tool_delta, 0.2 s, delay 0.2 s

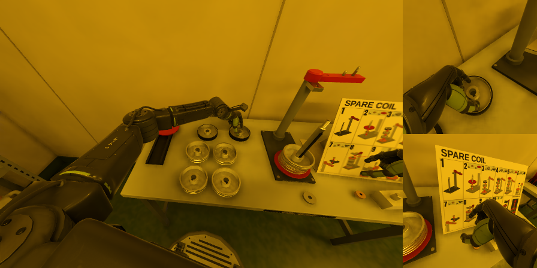R 536 382 229, -21 91 35, 71 -10 70, 29, tips 15 16 124, 15 77 126, 6 43 74, -10 41 66, -22 40 59. L 198 483 510, 38 90 -21, -47 -1 -88, 34, tips 15 -13 125, 16 -80 125, 6 -44 74, -10 -40 66, -22 -39 59. Base. Head 17 45. Camera 516, 0 71 70, 100 0 0

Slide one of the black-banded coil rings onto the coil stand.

R500500500500500500499t500500500i500500500m500500499r500500500l500500500 L495500509500500499495t500498499i500504500m500500499r500500499l500500500 B500500500
